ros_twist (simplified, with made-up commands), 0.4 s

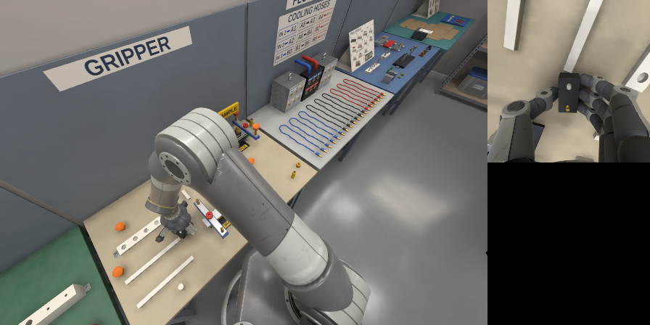R 238 470 876, 0 0 -100, 31 95 0, 33, tips 0 -29 176, 30 27 178, 0 27 178, -30 27 178. Base. Camera 13 169 1725, 59 10 -80, 17 -99 0

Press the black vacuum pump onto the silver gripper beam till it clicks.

twist: {linear: {x: -0.001, y: -0.001, z: 0.015}, angular: {x: 0.00, y: 0.00, z: 0.00}}
gripper: {position: 0.015}
thumb: {thumb_x: 0.000, thumb_y: 0.041, thumb_z: -0.018}
index: {index_x: 0.000, index_y: -0.027, index_z: -0.007}
middle: {middle_x: 0.000, middle_y: -0.027, middle_z: -0.007}
ring: {ring_x: 0.000, ring_y: -0.030, ring_z: -0.007}
cmd_vel: {linear: {x: 0.000, y: 0.000}, angular: {z: 0.000}}
